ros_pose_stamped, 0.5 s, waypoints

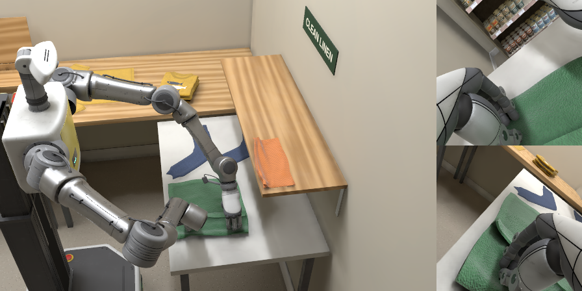R 508 -137 779, 0 7 -100, 0 100 7, 0, tips 18 45 132, 24 60 133, 6 62 134, -11 60 132. L 670 -143 781, 7 3 -100, -4 100 3, 13, tips 16 -36 135, 25 -65 135, 6 -66 136, -11 -66 131. Base. Camera 443 -1324 2194, 12 76 -64, 99 -15 0
right_pose: {position: {x: 0.5082, y: -0.1372, z: 0.7793}, orientation: {x: 0.000, y: -0.999, z: -0.036, w: 0.001}}
right_gripper: {position: 0.0000}
right_thumb: {thumb_x: 0.0178, thumb_y: 0.0449, thumb_z: 0.1319}
right_index: {index_x: 0.0244, index_y: 0.0601, index_z: 0.1334}
right_middle: {middle_x: 0.0064, middle_y: 0.0621, middle_z: 0.1342}
right_ring: {ring_x: -0.0113, ring_y: 0.0603, ring_z: 0.1318}
left_pose: {position: {x: 0.6702, y: -0.1432, z: 0.7814}, orientation: {x: -0.019, y: 0.999, z: 0.015, w: 0.035}}
left_gripper: {position: 0.0134}
left_thumb: {thumb_x: 0.0161, thumb_y: -0.0357, thumb_z: 0.1347}
left_index: {index_x: 0.0246, index_y: -0.0649, index_z: 0.1353}
left_middle: {middle_x: 0.0063, middle_y: -0.0656, middle_z: 0.1357}
left_ring: {ring_x: -0.0112, ring_y: -0.0664, ring_z: 0.1314}
base: {forward: 0.0000, left: 0.0000, turn_left: 0.000}

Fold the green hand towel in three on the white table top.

right_pose: {position: {x: 0.5084, y: -0.1320, z: 0.7787}, orientation: {x: 0.000, y: -0.999, z: -0.035, w: 0.002}}
right_gripper: {position: 0.0978}
right_thumb: {thumb_x: 0.0088, thumb_y: -0.0079, thumb_z: 0.1339}
right_index: {index_x: 0.0251, index_y: 0.1119, index_z: 0.1352}
right_middle: {middle_x: 0.0064, middle_y: 0.1082, middle_z: 0.1366}
right_ring: {ring_x: -0.0113, ring_y: 0.1120, ring_z: 0.1319}
left_pose: {position: {x: 0.6702, y: -0.1372, z: 0.7792}, orientation: {x: -0.020, y: 0.999, z: 0.017, w: 0.035}}
left_gripper: {position: 0.0512}
left_thumb: {thumb_x: 0.0127, thumb_y: -0.0156, thumb_z: 0.1334}
left_index: {index_x: 0.0247, index_y: -0.0896, index_z: 0.1351}
left_middle: {middle_x: 0.0061, middle_y: -0.0870, middle_z: 0.1350}
left_ring: {ring_x: -0.0112, ring_y: -0.0811, ring_z: 0.1314}
base: {forward: 0.0002, left: 0.0000, turn_left: 0.000}
